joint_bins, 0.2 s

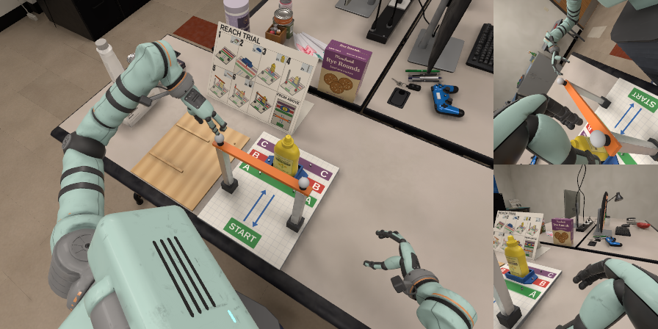R joints -2 62 12 133 90 -64 72, 406 -260 234, 7 69 -72, 99 -10 0, 68, tips 13 -1 104, 18 79 105, 4 80 106. L joints 64 62 -20 98 146 -117 -11, 478 220 361, 18 -1 -98, 12 99 2, 46, tips 13 -10 106, 18 -67 109, 3 -71 107. Torso joints 244. Base. Camera 97 -126 975, 44 28 -85, 46 -89 -6

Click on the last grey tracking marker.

128 128 128 128 128 128 128 217 128 128 128 128 128 128 128 128 128 124 148 134 127 149 121 123 216 128 129 129 128 127 128 128 128 128 128 128 128 128
